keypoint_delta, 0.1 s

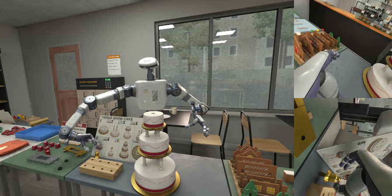R -398 507 993, 68 57 -46, 56 -1 83, 44, tips 15 17 124, 24 76 125, 7 76 125, -10 40 66, -22 39 60. L 303 396 971, -67 57 -48, -58 0 81, 96, tips 15 28 114, 21 -121 114, 4 -122 115, -12 -123 111, -28 -118 91. Base. Camera 588, -1 16 99, 100 4 0

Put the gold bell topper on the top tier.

R499502501502500503497500496t500500501i500500501m500500500r500500500l500500500 L500500500t500500500m500500500r500500501l500500500 B500500500
